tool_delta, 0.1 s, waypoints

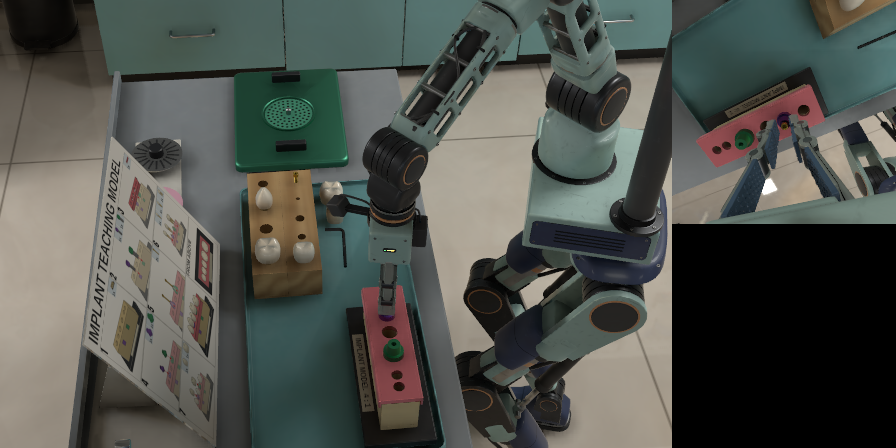R 76 1181 1017, 0 100 -1, 9 1 100, 19. Camera 1318, 0 71 71, 100 0 0

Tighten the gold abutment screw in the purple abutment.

R499501500500500470500
